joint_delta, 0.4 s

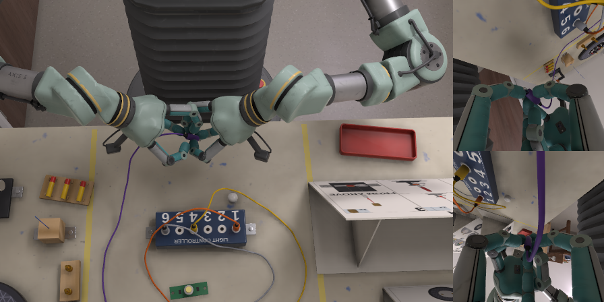R joints 69 43 -74 118 -105 65 60, 431 -23 138, 0 71 -70, -98 12 12, 26, tips 0 -21 132, 18 11 133, -18 10 133. L joints 60 34 -65 117 -118 74 46, 428 -20 126, 1 -71 -70, 99 -8 9, 12, tips 0 16 132, 12 -7 131, -11 -7 131. Torso joints 366. Base. Camera 840 8 1055, -38 4 -92, 3 100 3

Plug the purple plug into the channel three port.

R500496497499494500503488t500506500i494496500m506497500 L504498499495505505498488t500493496i497505497m501505498 B500500500
